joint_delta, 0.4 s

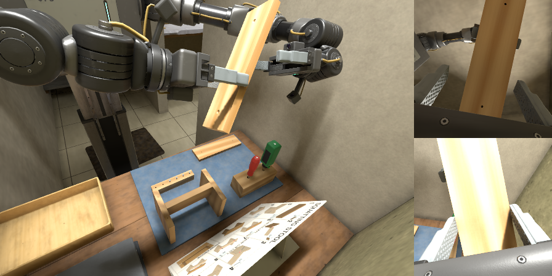R joints 100 14 -100 89 -7 4 -113, 603 159 556, 22 94 -26, 86 -7 51, 74. L joints 82 47 -71 61 -57 86 11, 587 272 574, -19 -97 14, 86 -10 50, 94. Torso joints 914. Base. Camera 850 -86 723, -56 48 -68, 58 81 9

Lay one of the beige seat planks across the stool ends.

R500500500500501500500490 L526536403597481379496500 B500500500
